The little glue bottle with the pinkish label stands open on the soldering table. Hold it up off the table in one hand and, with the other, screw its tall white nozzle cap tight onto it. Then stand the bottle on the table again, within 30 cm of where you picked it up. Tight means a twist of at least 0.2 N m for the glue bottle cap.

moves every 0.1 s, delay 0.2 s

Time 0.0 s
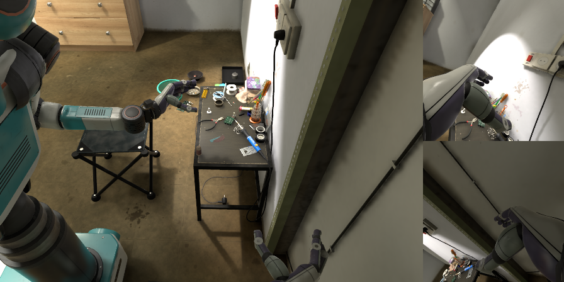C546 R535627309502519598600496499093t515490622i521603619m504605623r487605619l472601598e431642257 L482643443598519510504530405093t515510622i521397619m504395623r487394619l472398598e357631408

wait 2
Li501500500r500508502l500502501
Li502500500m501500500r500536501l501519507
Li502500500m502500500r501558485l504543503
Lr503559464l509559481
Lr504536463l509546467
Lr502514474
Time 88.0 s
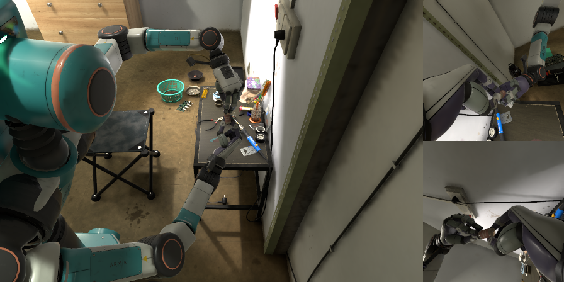C546 R511654426481440578597500524000t515541620i524560622m505547618r492528564l482531556e466663313 L510644428504599486449514585005t509463621i524442622m506443623r492472564l483469556e418606465

Lt505495498m501497501r499499500l501500503
Lt504492498i499508498r500499501l501500504
Rr500499500 Lt504489496i498511497m500501500r500499500l501500502
Lr500500498
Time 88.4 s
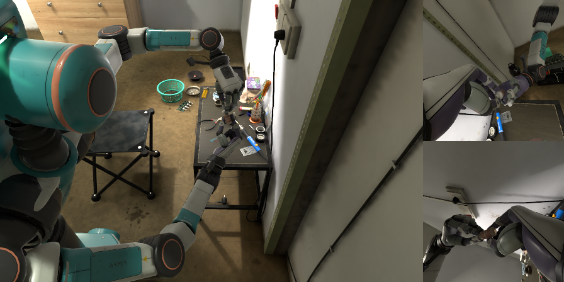C546 R511654426481440578597500524002t515539620i525563623m505547617r492529564l483531556e466663313 L510644428504599487449514585007t514464622i524439623m506446622r492471565l483469558e418606465

Lt504489496i498509498l501499499
Li498508498
R499499501t501497500i500504500m500505501 L500500501
R499499502t501490501i500509500m501514504r499500503l500499505 L499501502t504490497m500499500r499500498
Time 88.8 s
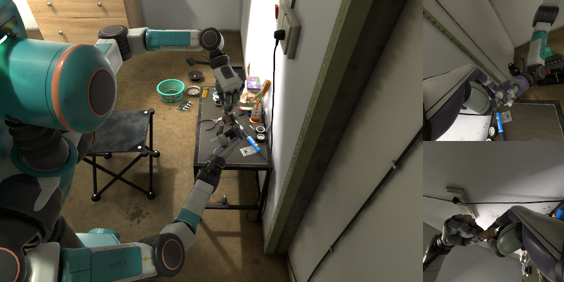C546 R511654426481440578597500524002t515539620i525563623m505547617r493528564l483531556e466663313 L510644428504599487449514585006t514464622i525439623m506447622r492471565l483469558e418606465

R498501504t501484501i499514499m501519504r499502509l500500508 L498502505t504491497i498507498
R497502507t501482501i499508499m501517503l500501506 L497502508
R497503510498500499500t500492501i499502500m500511502r500501504l500502508 L497502510t504493498i498508498m500503499r500500498
R497503511495500497500t500499500i500498500m500506501r500501503 L496503512t504491497i498509498
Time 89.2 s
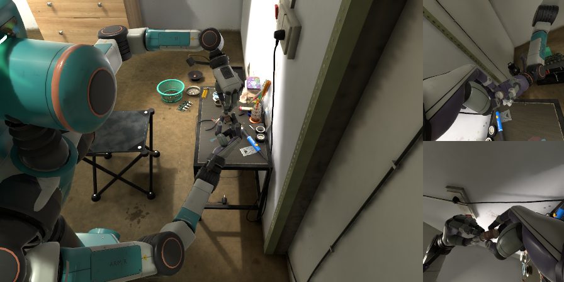C546 R510654427481440577597500524022t515529621i524572623m506561621r492529569l482530560e465663314 L509645429504599487449513585006t514464622i524440622m506446622r492471564l483469557e418606465

R497502510491500494500t500502501i500497501r500501503l500501502 L496504513m500504499
R496501509486500491500i500498500r499501503l500501502 L495504514t504490496i499508498m500502499
R497500509482500489500l500501502 L495504514i499507498m500501499
R497499508479499488500r500500502 L496504513t504491497i499506499m500499500
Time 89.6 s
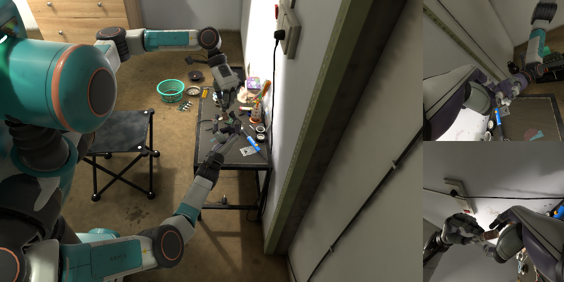C546 R509656431478447582597497524036t515522622i524573623m506572622r492531575l482532567e465661317 L508646434504599487449514585005t514465622i523440622m506448621r492471564l483469557e416607465

R497498507479499488500l500500502e515496483 L496503512
R498498505481500488500e513495487 L496502511i499507498
R498498505484500490500l500500502e506498492 L497502509m500501500
R498498503489500493500e500502497 L498501506t503490497i498509498
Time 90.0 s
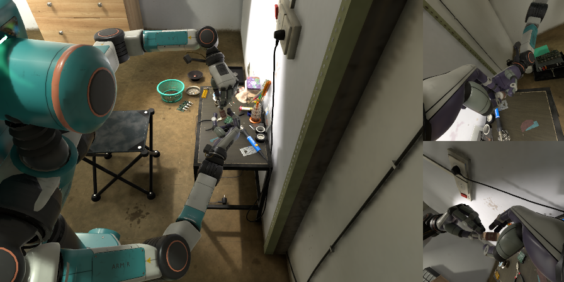C546 R507657436471481594595486527035t515522622i524572623m506572622r491531578l482532569e472660309 L506649441504599487449513585006t515465622i524440622m506448621r492471564l483469557e414608465

R498499502493500496500 L499501503t503489496m500502499
R499499500497500498500 Li498510497
L500499500i499508498
Lt504491497m499500500
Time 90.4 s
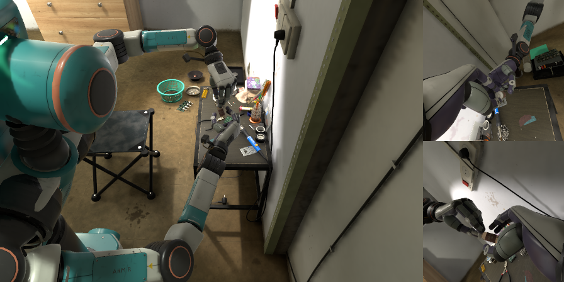C546 R506657437470498595594482530035t515522622i524572623m506572622r492531578l482532570e471661309 L505649443504599487449513585005t515464622i524440622m506449621r492471564l483469557e414609465

Lt504490496i498510497
Lt504491497i498508498
R500501502504499499500t500504499i500497500m500497500 Lt503493497i498507498m500499500
R501504503512498498500t500506499i500496500m500496500 Lt503491497i498510497m501500500
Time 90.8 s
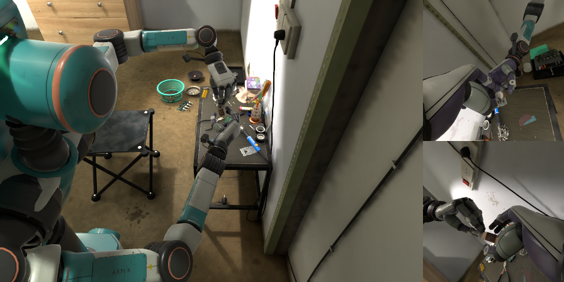C546 R506657437469498595594482530035t515522622i524572623m506572622r492531578l482532570e471661309 L505649443504599487449513585004t515464622i525440622m505450621r492471564l483469557e414609465

R502504501513497498500t500505500i500496500m500496500
Rt500504500i500496500m500496500 Lt503490497m500501500
Rt500503500i500496500m500496500 Lt504489496
Rt500504500i500496500m500496500
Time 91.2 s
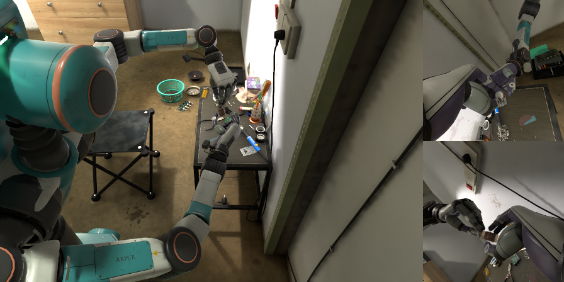C546 R507658438466486593592475530026t515527622i524568623m506568622r492531578l482532570e476654313 L505649443504599487449513585005t515464622i524440622m506449621r492471564l483469557e414609465

Ri500496500m500496500
Rt499504500i500495499m500496500
Rt499504500i500495499m500496500
Rt500499500i500501500m500496500
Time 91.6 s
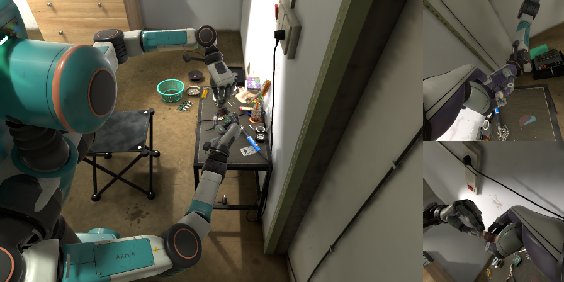C546 R507658438466486593592476530018t516531622i524564623m506564622r492531578l482532570e476654313 L505649443504599487449513585004t515464622i525440622m506450621r492471564l483469557e414609465

Rt500503499i500501500m500499500
Rt501509497i499498500m500498499r500499497l501500498
Rt501514496i499495499m500496498r500499496l502499496
Rt500508497i499497499m500497498r500499496 Lt502495499i499505499r500500499l500501500
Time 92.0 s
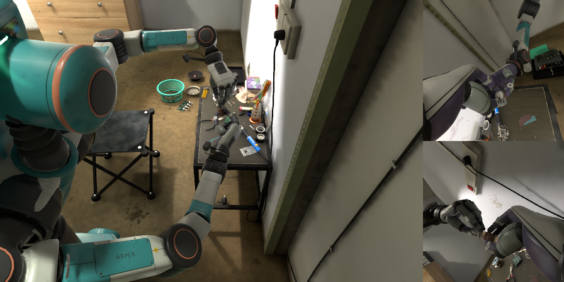C546 R507658438466486593592476530016t515531622i524563623m506561623r492531578l482532570e476654313 L505649443504599487449513585004t515464622i525440622m506450621r492471564l483469557e414609465

Rt500508497i500496499m500495497r500499496l502499496 Lt499500500i500501500r500501500l500501500
Rr500499496l501499496 Lt500501500i500499500m500499500r499500500l500499500
Rm500495498r500499496l501499496 Lr500499500l500499500
Ri499496499r500499496l501499496 Lt501500499i500498500m500498500r500499500
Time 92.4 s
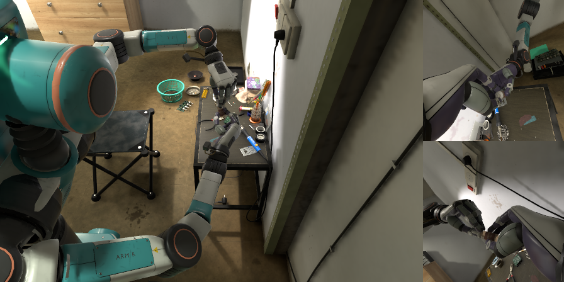C546 R507658438466486593592476530014t515533621i524562623m506562622r492530574l483531565e476654313 L505649443504599487449513585006t515465622i525439623m506450621r492471564l483469557e414609465

Rr500499496l501500497 Lt501501500m500498500
Rr500499496 Lt501505500i500495500m500494501r500500501l501500501
Rr500499496l500501498 Lt500509500i500491500m500486501r500501505l501501506
Lt500509500i499489500m500483502r500500506l500500505
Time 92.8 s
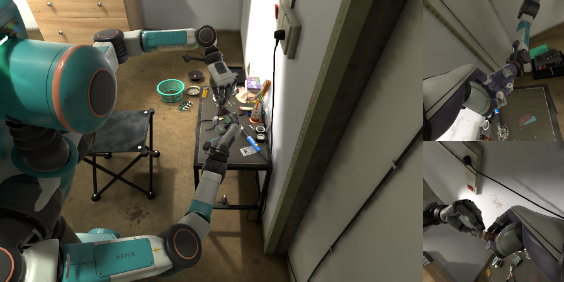C546 R507658438466486593592476530014t515533621i524562622m506562622r492529569l484530560e476654313 L505649443504599487449513585009t515466622i525437623m506448621r492471564l482469556e414609465

Rt501508497r500500496l500501498 Lr499500506l499499507
Li499497500m501494501r499498508l500500504
Li500501500m501497500r499499503l500500506
R500499499 Li500502500r500498504l500499506
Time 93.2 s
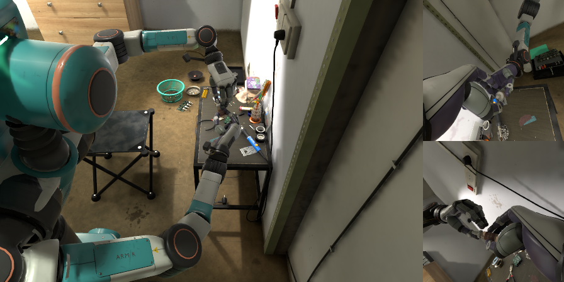C546 R507658438466486593592476530014t515533621i524562622m506562622r492528566l483531557e476654313 L505649443504599487449513585033t515476622i524426623m506430623r492471572l482469563e414609465

R500498498r500501498 L500498499i500502500m500499500r500499503l500499502
R500496497501500500500 L500495497i500502500l500499502
R499494497503500502500 L499493495l500499502
R499494496506500504500 L499492495
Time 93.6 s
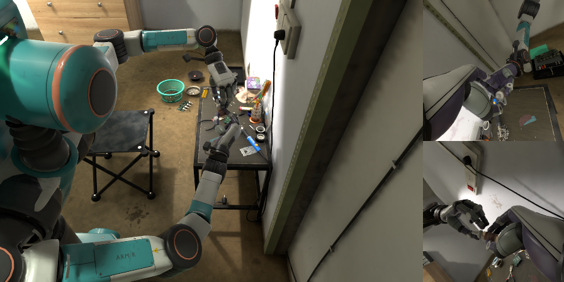C546 R507658437466486593592476530014t515533621i524562622m506562622r492528565l483531557e476654312 L505649443504599487449513585033t515476622i524428623m507428623r491469577l482468568e414608465

R498494496509500506500 L500491494
R497493496512500508500 L500489493501497501500
R497493497513500510500 L499489493502492501500e494499500
R497493498514500511500 L498490492503486502500e488502499
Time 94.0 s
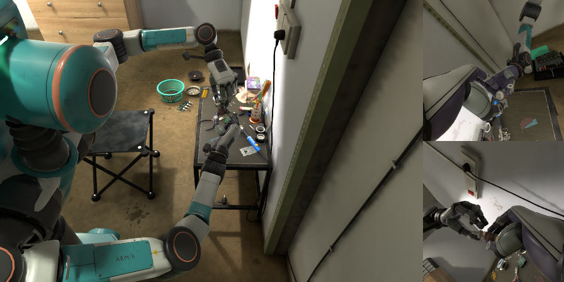C546 R506655436467476592594478528014t515533621i524562622m506562622r492529564l483531557e475655312 L505646441504599487449513585033t515476622i524429623m507428623r491469578l482467570e414608465

R496493498515500511500 L497491492504480503500e485504499
R496494498514500510500 L497492492505476503500e485505498
R497493499512500509500 L497493492505474503500e486502499
R497494499510500507500 L498493493504477502500
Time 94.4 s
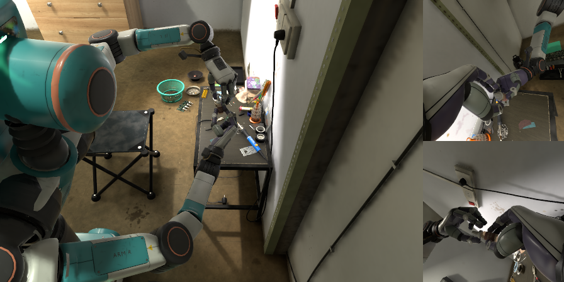C546 R505651434474450583596490524014t515533621i524562622m506562622r492529564l483531557e469658318 L504641437502600494429506570033t515476622i524429623m507428623r491469578l482467570e408610464

R498497499507500505500t502508498r499500498e495499506 L498497495503483502500
R499498499503500503500 L499498497502490501500
hold
hold
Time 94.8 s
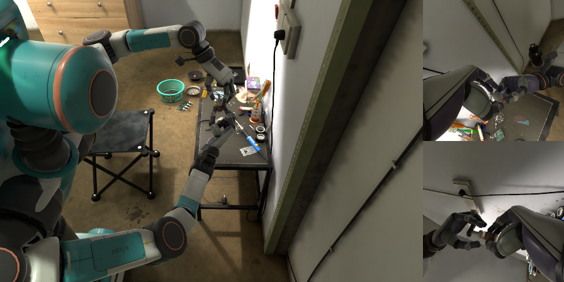C546 R504649433479438576597496523014t515533621i524562622m506562622r492529564l483531556e467658321 L503639435500600500411500546033t515476622i524429623m507428623r491469578l482467570e405609464

hold
Rt501509497
Rm499495498 L500499500
Ri499495499
Rt501510497
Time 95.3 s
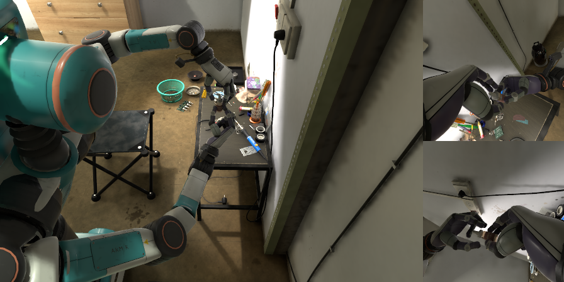C546 R504649433480438575597496523014t516533622i524562622m506561622r492529564l483531556e467658321 L504639435500600500410500544033t515476622i524429623m507428623r491469578l482467570e405609464

Lt500498500m500502500
Rm500494498 L499499500498500499500t500495500i500503500m500505500
Rt501510497i500494499 L499499501496500499500m500505500
Rt500511497 L500500501t500496500i500503500m500505500
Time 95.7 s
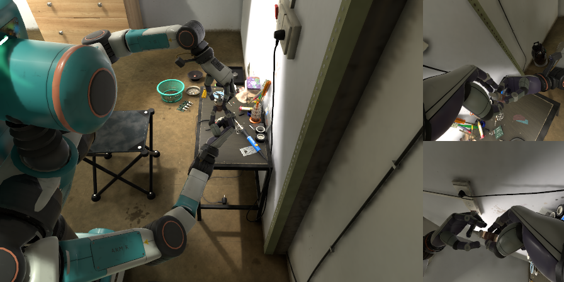C546 R504649433480438575597496523013t516533622i523562623m505561622r492529564l483531556e467658321 L504639435500600500410500544032t515476622i524429623m507429623r491469578l482467570e405609464

Lt500496500i500503500m500505500
Rt501511496 L500499500500500499500t500496500i500503500m500505500
Rt502512496i499496499 L499499500t499496500i500504500m500505500
Lt499496500i500504500m500505500
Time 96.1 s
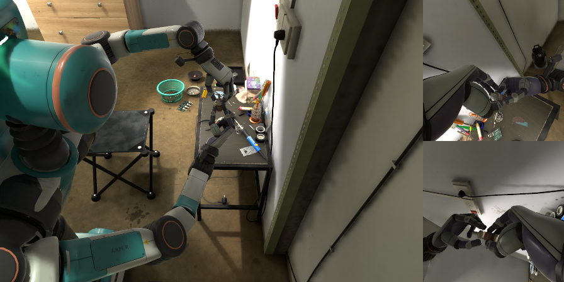C546 R504649433480438575597496523013t515533622i524561623m506561622r492529564l483531556e467658320 L504639435501600497410502544020t516470622i524433623m506436623r491469578l482467570e404610464

Lt500501500i500504500m500501500
Li500504499m500500499
Li500504499
hold
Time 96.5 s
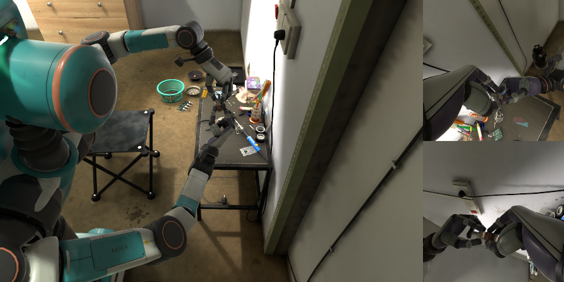C546 R504649433480438575597496523013t515533622i524561623m506561622r492529564l483531556e467658320 L504639435502600497410503544016t515469622i524438623m507438624r491469578l482467570e404610464

Lt500497500i500497501m500501500
Lt500492498i499499500m500503499r500500498l501501499
Lt501490497i499501500m499505499r500501496l501501496
Lt500494498i499501500r500501496
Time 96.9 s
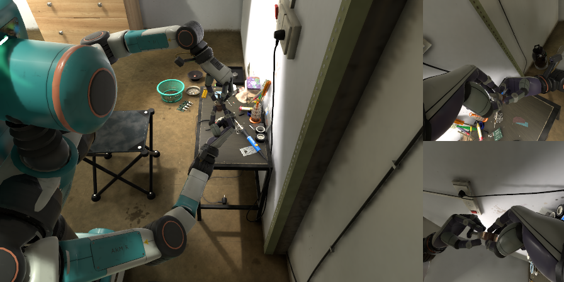C546 R504649433480438575597496523013t515533622i524561623m506561622r492529564l483531556e467658320 L504639435502600497410503544016t515469622i524438623m507438623r491469578l482467570e404610464

Lt500493498i500502500m500505498r500501496l501501496
Lt500492497i500503499m500506497r500501496l501500496
Rt501510497m500495498r500500499 Lt500491497i499504499r500501496l501500496
Rt500504499i500498500m500498500 Lt501489497i499504499m500507498r500501496l501500496
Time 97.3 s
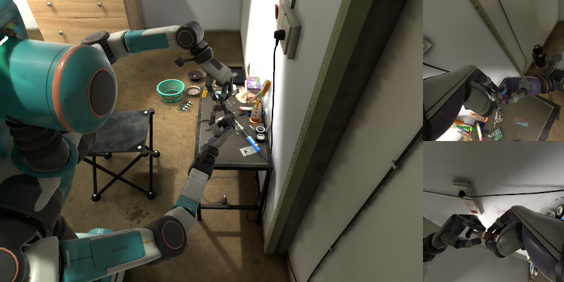C546 R504649433480438575597496523013t515533622i524561623m506561622r492529564l483531556e467658320 L504639435502600497410503544013t515467622i524438623m506439623r492470574l483469565e404610464

Rt500499500i500501500m500501500r499500500 Lm500507498r500501496l501500496
Rr499500500 Lr500501496l501500496
Ri500501500m500501499r500500499 Lt500490497r500501496l500500497
Rt500499500i500501500m500501500r500500499 Lr500500496
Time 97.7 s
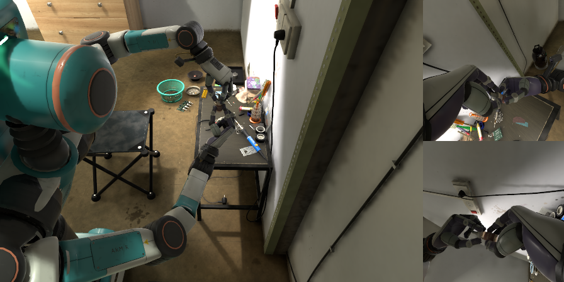C546 R504649433480438575597496523015t515532622i524562623m506562623r492529565l483531556e467658320 L504639435502600497410503544013t515467622i523439622m506439623r492471569l484469559e404610464

Rt500497500i500503500m500503500
Rt500493499i500507500m500506500r500500503l500500502
Rt500494500i500507500m500507500l500499506 Lr500500497
Rt500496500r500502509l500500506
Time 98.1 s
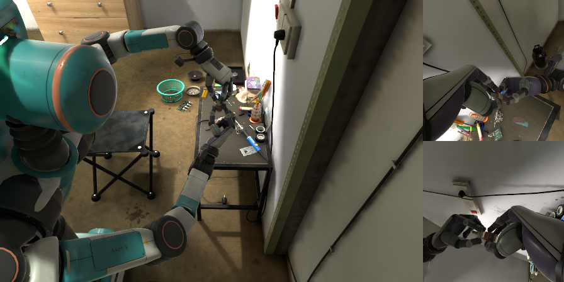C546 R504649433480438575597496523020t515529622i524564623m506564622r492529565l483531557e467658320 L504639435502600497410503544013t515467622i523439623m506439623r492471566l483469557e404610464

Rl500501509
Rm501501500r500501505l500501507
Rr499501503l500501503
R499499500497500501500r499501503l500501502 L500499499501500502500
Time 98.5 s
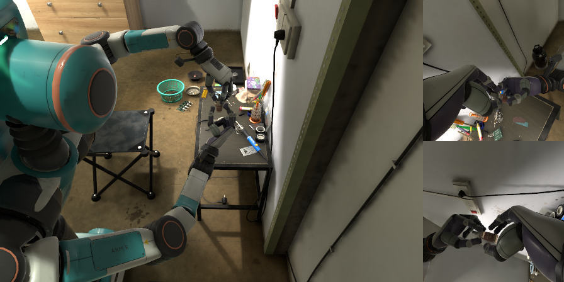C546 R504649433480438575597496523031t515524622i524570623m506570622r492530575l483531566e467658320 L504639435502600497410503544013t515467622i523439623m506439623r492472564l483469556e404610464

R498497500494500501500l500501502 L501499499502500505500
R499497499493500500500l500501502 L501500499503500505500
R498497499494499500500l500501502 L500500500503500504500
R499498499496500500500l500500502 L500499500502500503500
